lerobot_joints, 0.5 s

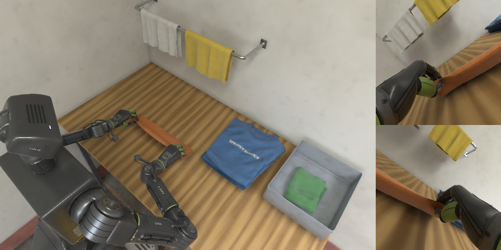R joints 36 31 -76 111 -33 -73 87, 504 -64 865, 63 4 -78, 78 1 63, 2, tips 16 44 121, 21 63 126, 4 60 125, -12 56 122, -27 58 109. L joints -3 39 -20 116 -18 -36 57, 504 252 864, 61 -3 -79, -79 2 -61, 1, tips 19 -45 121, 21 -62 125, 4 -61 125, -13 -56 122, -28 -59 109. Torso joints 434. Base. Camera 4 -577 1924, 48 43 -76, 66 -75 0
{"right_j1.pos": 35.9, "right_j2.pos": 31.1, "right_j3.pos": -76.5, "right_j4.pos": 111.3, "right_j5.pos": -33.3, "right_j6.pos": -72.8, "right_j7.pos": 86.6, "right_grip.pos": 2, "right_thumb_x.pos": 16.3, "right_thumb_y.pos": 44.4, "right_thumb_z.pos": 121.3, "right_index_x.pos": 20.5, "right_index_y.pos": 62.7, "right_index_z.pos": 125.5, "right_middle_x.pos": 4.2, "right_middle_y.pos": 60.4, "right_middle_z.pos": 125.1, "right_ring_x.pos": -12.5, "right_ring_y.pos": 55.7, "right_ring_z.pos": 121.8, "right_little_x.pos": -27.1, "right_little_y.pos": 58.0, "right_little_z.pos": 109.3, "left_j1.pos": -3.2, "left_j2.pos": 39.4, "left_j3.pos": -19.8, "left_j4.pos": 116.0, "left_j5.pos": -18.4, "left_j6.pos": -35.5, "left_j7.pos": 57.1, "left_grip.pos": 1, "left_thumb_x.pos": 18.5, "left_thumb_y.pos": -45.4, "left_thumb_z.pos": 120.6, "left_index_x.pos": 20.7, "left_index_y.pos": -61.7, "left_index_z.pos": 125.2, "left_middle_x.pos": 3.7, "left_middle_y.pos": -60.7, "left_middle_z.pos": 124.7, "left_ring_x.pos": -12.5, "left_ring_y.pos": -55.9, "left_ring_z.pos": 121.6, "left_little_x.pos": -27.7, "left_little_y.pos": -58.5, "left_little_z.pos": 109.3, "t1.pos": 434.4, "forward.pos": 0.0, "left.pos": 0.0, "turn_left.pos": 0.0}

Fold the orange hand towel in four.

{"right_j1.pos": 30.3, "right_j2.pos": 31.3, "right_j3.pos": -79.1, "right_j4.pos": 110.3, "right_j5.pos": -44.2, "right_j6.pos": -73.2, "right_j7.pos": 91.8, "right_grip.pos": 0, "right_thumb_x.pos": 17.4, "right_thumb_y.pos": 53.5, "right_thumb_z.pos": 118.0, "right_index_x.pos": 20.0, "right_index_y.pos": 50.4, "right_index_z.pos": 121.4, "right_middle_x.pos": 4.4, "right_middle_y.pos": 55.6, "right_middle_z.pos": 123.0, "right_ring_x.pos": -12.5, "right_ring_y.pos": 55.5, "right_ring_z.pos": 121.8, "right_little_x.pos": -27.0, "right_little_y.pos": 57.9, "right_little_z.pos": 109.3, "left_j1.pos": -13.2, "left_j2.pos": 32.9, "left_j3.pos": -13.8, "left_j4.pos": 115.2, "left_j5.pos": -30.3, "left_j6.pos": -25.9, "left_j7.pos": 60.4, "left_grip.pos": 0, "left_thumb_x.pos": 17.1, "left_thumb_y.pos": -53.0, "left_thumb_z.pos": 117.8, "left_index_x.pos": 20.2, "left_index_y.pos": -50.7, "left_index_z.pos": 121.3, "left_middle_x.pos": 4.1, "left_middle_y.pos": -56.7, "left_middle_z.pos": 123.3, "left_ring_x.pos": -12.6, "left_ring_y.pos": -56.3, "left_ring_z.pos": 121.7, "left_little_x.pos": -27.6, "left_little_y.pos": -58.5, "left_little_z.pos": 109.4, "t1.pos": 434.5, "forward.pos": -0.1, "left.pos": -0.1, "turn_left.pos": 0.0}
